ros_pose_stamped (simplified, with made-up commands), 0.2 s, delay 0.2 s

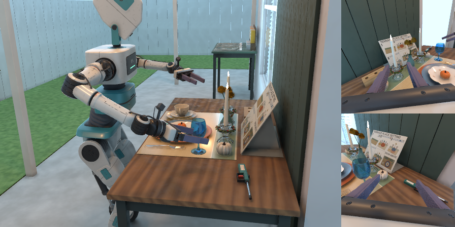R 528 -469 162, 80 50 -34, 53 -85 0, 118. L 489 262 228, 73 -65 -20, -66 -75 0, 56. Base. Camera 611 -1765 679, -14 94 -31, 99 14 -3
right_pose: {position: {x: 0.5280, y: -0.4695, z: 0.1625}, orientation: {x: -0.787, y: -0.226, z: -0.551, w: 0.159}}
right_gripper: {position: 0.1179}
left_pose: {position: {x: 0.4892, y: 0.2623, z: 0.2280}, orientation: {x: 0.725, y: -0.275, z: 0.590, w: 0.225}}
left_gripper: {position: 0.0563}
base: {forward: 0.0000, left: 0.0000, turn_left: 0.000}

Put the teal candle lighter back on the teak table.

finished: true
